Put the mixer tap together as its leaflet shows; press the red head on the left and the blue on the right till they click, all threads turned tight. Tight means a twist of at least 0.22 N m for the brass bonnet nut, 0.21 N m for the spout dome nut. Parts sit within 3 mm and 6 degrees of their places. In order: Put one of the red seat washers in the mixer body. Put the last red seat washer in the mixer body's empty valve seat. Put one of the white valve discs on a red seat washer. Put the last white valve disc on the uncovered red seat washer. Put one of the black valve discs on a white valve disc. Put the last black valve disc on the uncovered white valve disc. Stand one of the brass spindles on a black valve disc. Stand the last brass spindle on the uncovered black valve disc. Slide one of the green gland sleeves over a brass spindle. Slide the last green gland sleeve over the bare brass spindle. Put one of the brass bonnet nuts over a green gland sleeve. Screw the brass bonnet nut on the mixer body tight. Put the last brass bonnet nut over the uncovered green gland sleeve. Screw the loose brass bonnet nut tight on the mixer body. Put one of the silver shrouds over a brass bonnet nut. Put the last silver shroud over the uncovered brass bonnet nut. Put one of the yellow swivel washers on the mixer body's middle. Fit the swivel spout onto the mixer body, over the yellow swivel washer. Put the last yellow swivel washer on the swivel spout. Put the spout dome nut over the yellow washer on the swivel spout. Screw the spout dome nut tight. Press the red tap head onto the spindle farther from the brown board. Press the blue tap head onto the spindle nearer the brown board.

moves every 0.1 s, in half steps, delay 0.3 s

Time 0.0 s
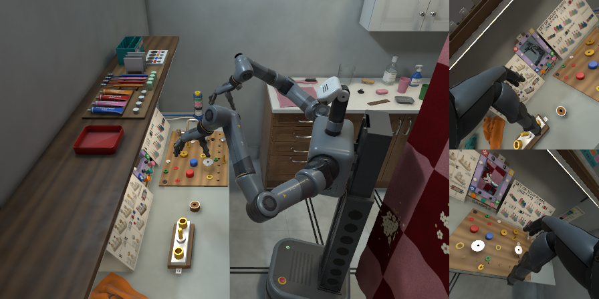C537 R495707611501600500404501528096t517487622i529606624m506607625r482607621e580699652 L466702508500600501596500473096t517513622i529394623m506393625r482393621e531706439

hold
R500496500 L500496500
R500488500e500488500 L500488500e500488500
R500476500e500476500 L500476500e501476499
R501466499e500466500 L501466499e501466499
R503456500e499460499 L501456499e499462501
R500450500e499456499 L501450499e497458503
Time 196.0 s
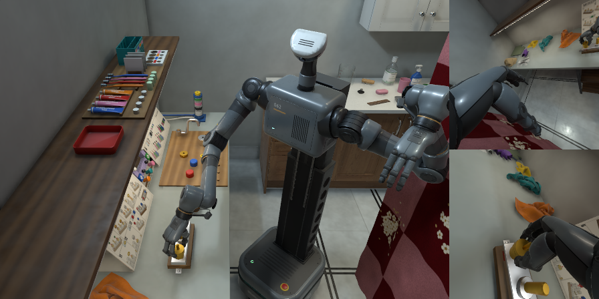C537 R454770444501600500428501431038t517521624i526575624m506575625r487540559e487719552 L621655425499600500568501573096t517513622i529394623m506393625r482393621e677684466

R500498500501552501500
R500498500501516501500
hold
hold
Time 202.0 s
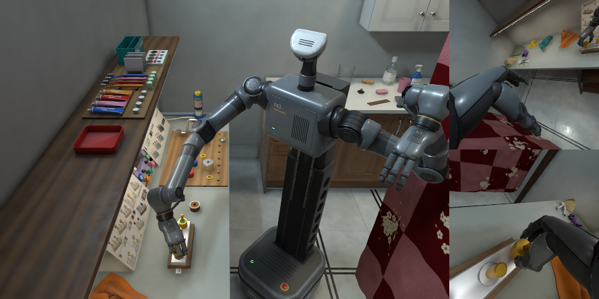C537 R454771445500600501539501408038t517520623i526575624m506575624r487540564e474700545 L621655425499600500568501573096t517513622i529394623m506393625r482393621e677684466

R499498499499592501500r500500497
R499498499499600501500
R499498499499608501500r500501497
R499498499500610500500
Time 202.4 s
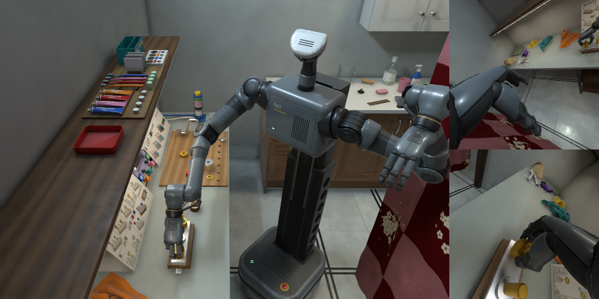C537 R454771445501600501484501401037t516521623i526575624m506576625r487540561e477710554 L621655425499600500568501573096t517513622i529394623m506393625r482393621e677684466

R499498499501612501500
R499498499501612501500r500501498e538484418
R499498499501604501500e524464415
R499498501500564503500
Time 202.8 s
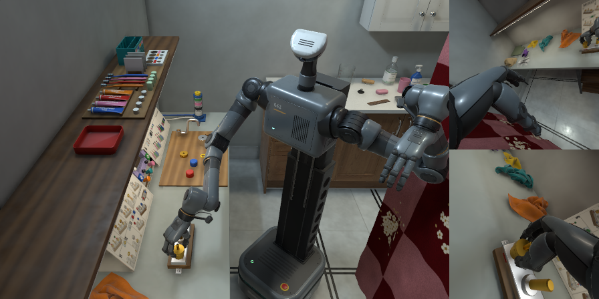C537 R454771444501600500418501442037t517521623i526575624m506576624r487541558e489720550 L621655425499600500568501573096t517513622i529394623m506393625r482393621e677684466

R499498501501524501500
Rt502515497i500493499m500491498r500501500
Rt501512498i500495500m500492498
Rt501509499i500496500m500494499
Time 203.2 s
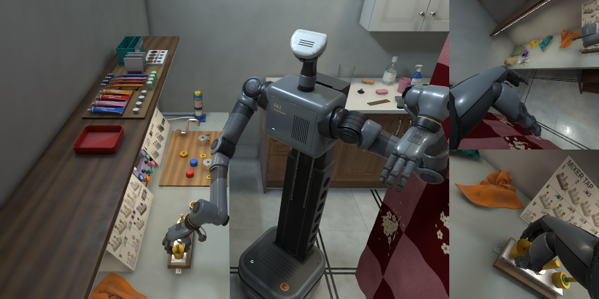C537 R454771444500600500400500499037t516521623i526574624m506576624r487542556e497716533 L621655425499600500568500573096t517513622i529394623m506393625r482393621e677684466

R499498501500502500500t500503500i500498500m500498500
R499498501500504500500t499500500i500500499m500501500r500499500
R500498503500500500500t500500499i500501500m500502500
R500498503500488500500t500499500i500502500m500502500
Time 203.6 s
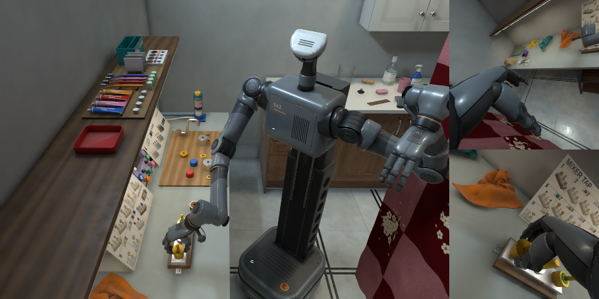C537 R454771444500600500400500500039t517519624i526574625m506575625r486543556e497716533 L621655425499600500568501573096t517513622i529394623m506393625r482393621e677684466

R499500501500452500500t500499500i500503500m500503500
R499500501499414499500t500498500i500503500
R499500504499396499500i500501500m500501500e444506591
R501500504499390501500
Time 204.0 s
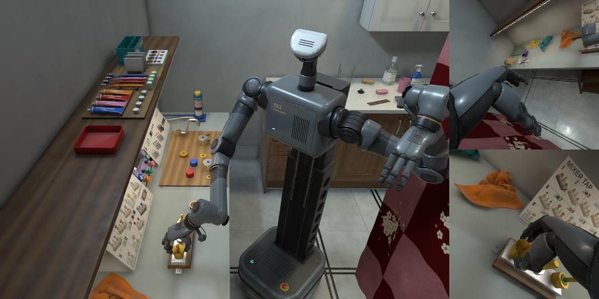C537 R454770444500600501401500485044t517517624i526577624m506578625r487542556e495717537 L621655425499600500568501573096t517513622i529394623m506393625r482393621e677684466

R503500503499390501500t500499500r500500501
R501502501499392499500t500499500r500499503
R500498500499400499500r500499505
R500498500499408499500t500499500
